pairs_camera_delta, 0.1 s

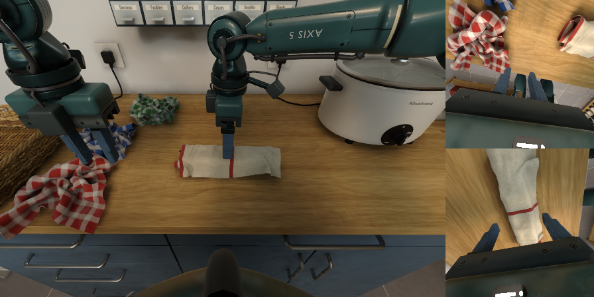R 13 -23 438, 0 74 68, -5 67 -74, 90. L -215 11 328, 0 74 67, 100 -1 0, 36. Base. Head 0 42. Camera 1259, 0 -74 -67

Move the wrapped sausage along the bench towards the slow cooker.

R: position x=+0 y=+13 z=+5 rotation rx=+0.0 ry=+0.0 rz=-0.1 | L: position x=+0 y=+0 z=+0 | base forward=+0 left=+0 turn_left=+0.0
